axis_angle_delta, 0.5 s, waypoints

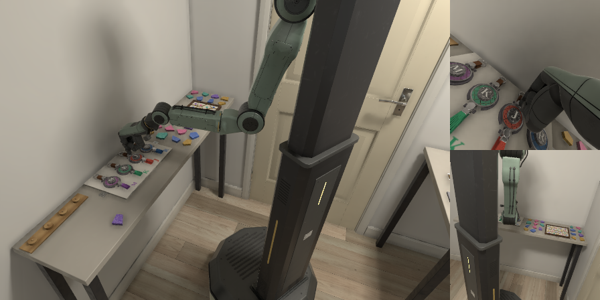R 490 429 36, 14 12 -98, 76 63 18, 0, tips 27 53 96, 23 58 149, 8 52 90, -13 48 80. Base. Camera -522 680 787, 64 -48 -60, -58 -81 3

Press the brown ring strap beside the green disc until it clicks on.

position: -3.3 5.2 1.2; rotation: -0.13 0.10 0.99 2.7; thumb: 0.0 0.0 0.0; index: 0.0 0.1 0.0; middle: 0.0 0.0 0.0; ring: 0.0 0.0 0.0
base: 0.0 0.0 0.0
